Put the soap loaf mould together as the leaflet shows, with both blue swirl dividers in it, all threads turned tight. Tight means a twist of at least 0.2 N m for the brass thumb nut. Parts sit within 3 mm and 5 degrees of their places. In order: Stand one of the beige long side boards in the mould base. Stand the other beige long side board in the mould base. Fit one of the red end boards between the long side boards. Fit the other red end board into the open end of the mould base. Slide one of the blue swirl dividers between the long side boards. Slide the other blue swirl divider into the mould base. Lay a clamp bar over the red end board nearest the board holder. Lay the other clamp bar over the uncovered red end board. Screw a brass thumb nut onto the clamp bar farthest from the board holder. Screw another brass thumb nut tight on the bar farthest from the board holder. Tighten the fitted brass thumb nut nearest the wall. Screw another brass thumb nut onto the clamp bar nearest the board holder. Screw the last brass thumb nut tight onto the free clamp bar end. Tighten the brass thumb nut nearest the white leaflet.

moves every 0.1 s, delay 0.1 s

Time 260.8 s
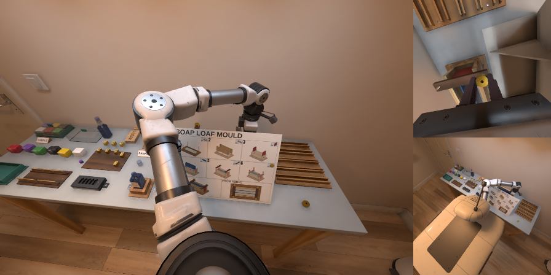C544 R546620371500600501487501401024e469552325

hold
R495506500500501500500
R490513499
R491515499
R497512500
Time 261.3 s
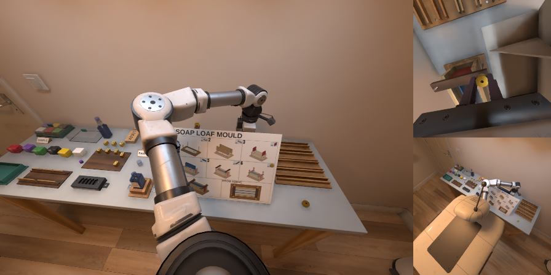C544 R545622371500600501486501401024e467553325

R500510500
R500509500
R500506500
hold
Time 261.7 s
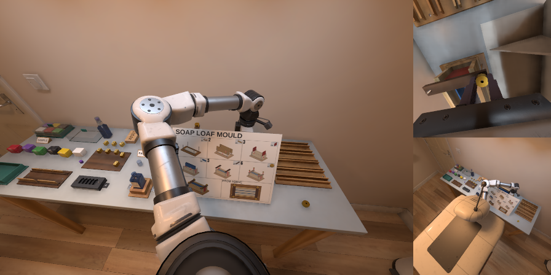C544 R544627371500600501486501401024e467555325

hold
R500502500500522500500
R500501500500544500500
R500501500499555500500
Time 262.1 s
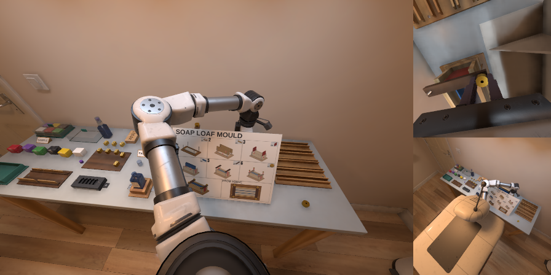C544 R544627371500600501476501403024e467556325

R500501500499555500500
R500501500499555500500
R500501500499555500500e497513502
R500501500499556500500
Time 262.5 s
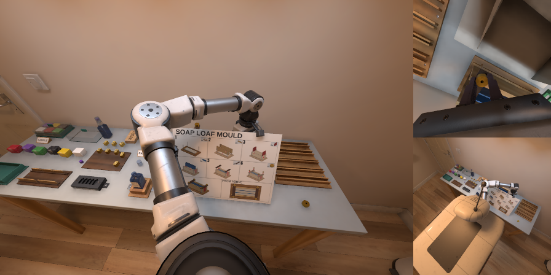C544 R544627371500600501414501448024e465560326

R500501500499555501500
R500501500499555501500
R500501500499555501500
R500501500499555501500
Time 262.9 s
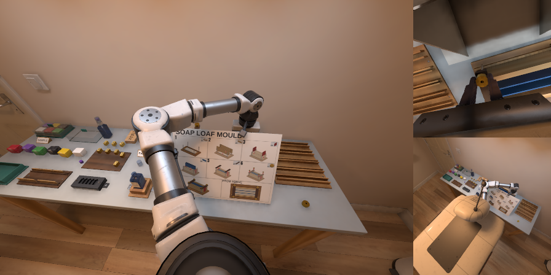C544 R544627371501600501403500525024e465564326

R500501500499555501500
R500501500499555501500
R500501500499555501500
R500501500499555501500
